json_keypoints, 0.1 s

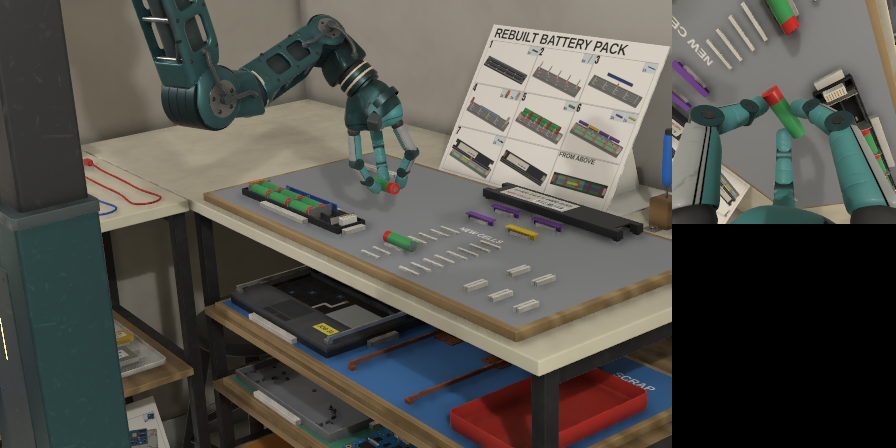R 467 14 95, 11 -4 -99, -42 90 -9, 30, tips 0 -27 153, 14 8 156, -23 13 153. Base. Camera -549 -1343 594, 53 79 -32, 81 -58 -6
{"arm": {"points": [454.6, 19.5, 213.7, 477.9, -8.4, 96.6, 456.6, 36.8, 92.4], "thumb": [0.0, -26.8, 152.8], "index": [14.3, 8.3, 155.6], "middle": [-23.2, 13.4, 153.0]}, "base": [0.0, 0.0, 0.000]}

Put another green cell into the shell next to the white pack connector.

{"arm": {"points": [419.6, 71.3, 204.3, 448.0, 48.4, 88.7, 432.3, 79.1, 84.0], "thumb": [0.0, -25.9, 152.5], "index": [3.4, 1.4, 150.5], "middle": [-21.1, 13.3, 152.6]}}
